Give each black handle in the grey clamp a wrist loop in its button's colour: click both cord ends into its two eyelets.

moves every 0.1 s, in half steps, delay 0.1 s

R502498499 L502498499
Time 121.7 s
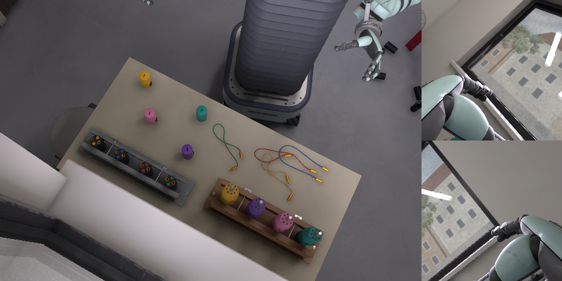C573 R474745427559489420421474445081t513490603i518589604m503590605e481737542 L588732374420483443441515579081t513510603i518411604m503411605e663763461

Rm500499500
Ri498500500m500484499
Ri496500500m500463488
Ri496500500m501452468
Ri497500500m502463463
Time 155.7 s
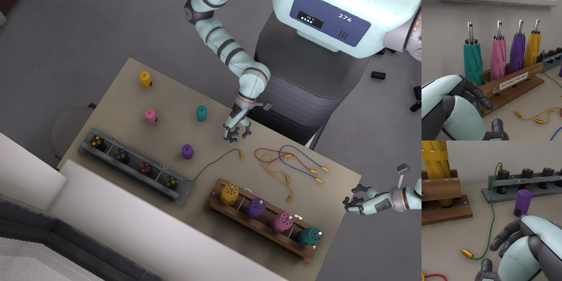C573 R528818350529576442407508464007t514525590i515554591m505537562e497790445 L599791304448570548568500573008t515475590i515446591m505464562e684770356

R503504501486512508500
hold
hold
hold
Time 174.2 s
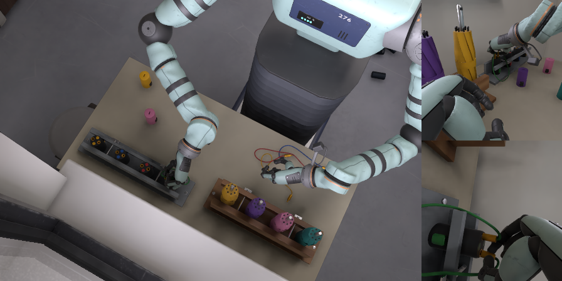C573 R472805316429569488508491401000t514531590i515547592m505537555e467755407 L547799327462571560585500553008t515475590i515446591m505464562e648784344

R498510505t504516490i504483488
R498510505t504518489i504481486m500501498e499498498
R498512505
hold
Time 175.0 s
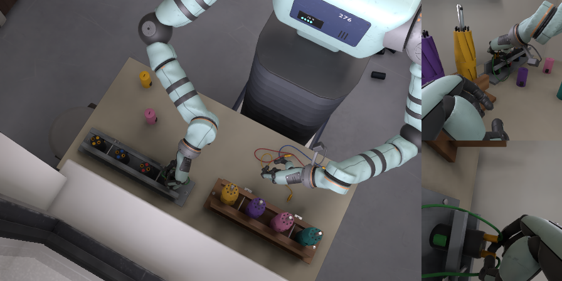C573 R472805316429569488508491401000t513531590i515547592m505538553e467755407 L547799327462571560585500553008t515475590i515446591m505464562e648784344

R497512504512500496500
R499506503510500497500
R499500503t504513493i503485490
Rt501505498i501494497
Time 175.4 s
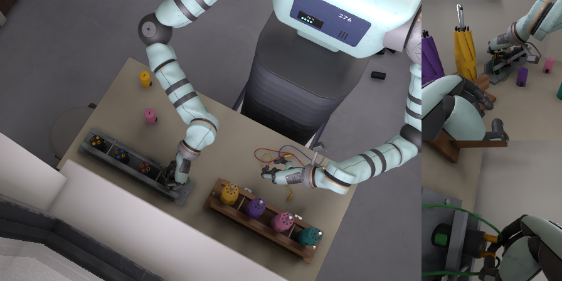C573 R472805316430571492508496400000t513531590i515547592m505538553e467754405 L547799327462571560585500553008t515475590i515446591m505464562e648784344

Rt500499500i500501500
R500500504
Rt500498500i500502500
Rt500497500i500502500
Rt500495500i499506499m500500501
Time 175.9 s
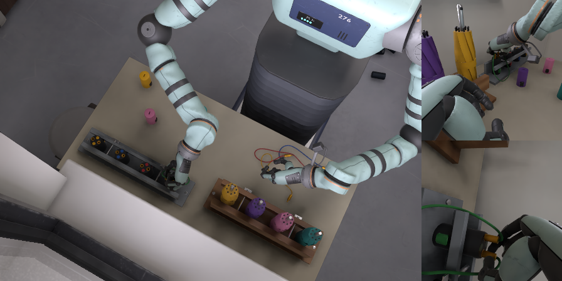C573 R473805316430571492508497400001t513530590i515549592m505538553e467754405 L547799326462571560585500553008t515475590i515446591m505464562e648784344

Ri499506499m500499505
Rt501497500m500500505
Ri500501500m500500505
Rm500500505
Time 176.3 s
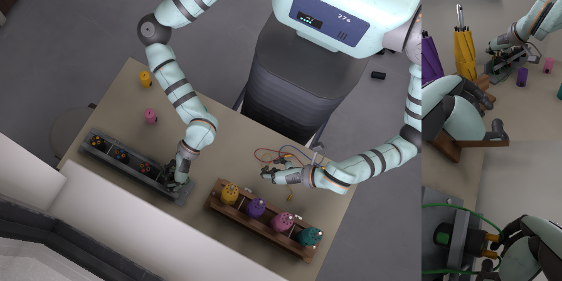C573 R472805316430571492508497400008t514525590i515555591m505537557e467754406 L547799327462571560585500553008t515475590i515446591m505464562e648784344

Rt500500501
Rm500500503
Rm500500502
hold
R501494502 L506492499
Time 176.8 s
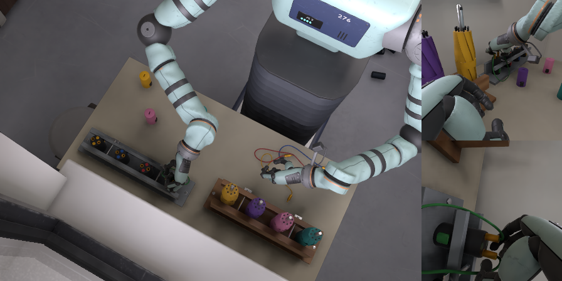C573 R472805316430571492508497400008t514525591i515554591m505537562e467754406 L547799327462571560585500553008t515475590i515446591m505464562e648784344

R501482502 L533474485501490502500
R503468501 L562454472501482502500
R518458504496502493500 L578446468501478502500
R535456506493504483500 L581450466500476500500e567476512
